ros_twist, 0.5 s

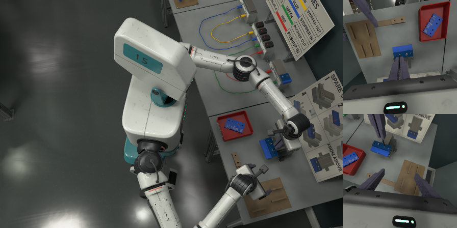R 499 -176 138, 44 32 -84, 59 -81 0, 108. L 562 -20 154, 0 1 -100, -41 91 1, 4. Base. Camera 205 -489 1432, -9 39 -92, 99 17 -3

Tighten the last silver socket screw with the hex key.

right_twist: {linear: {x: 0.000, y: 0.000, z: 0.000}, angular: {x: 0.00, y: 0.00, z: 0.00}}
right_gripper: {position: 0.108}
left_twist: {linear: {x: -0.001, y: 0.001, z: 0.000}, angular: {x: 0.00, y: 0.02, z: -1.90}}
left_gripper: {position: 0.000}
cmd_vel: {linear: {x: 0.000, y: 0.000}, angular: {z: 0.000}}
